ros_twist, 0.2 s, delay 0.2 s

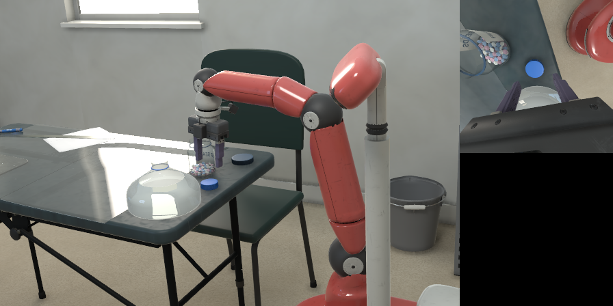R 490 -35 828, 9 -1 -100, -98 17 -9, 65. Camera -474 1389 1452, 50 -80 -34, -86 -50 -8

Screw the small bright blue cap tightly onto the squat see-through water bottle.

twist: {linear: {x: 0.004, y: 0.002, z: -0.009}, angular: {x: 0.00, y: 0.01, z: -0.03}}
gripper: {position: 0.065}
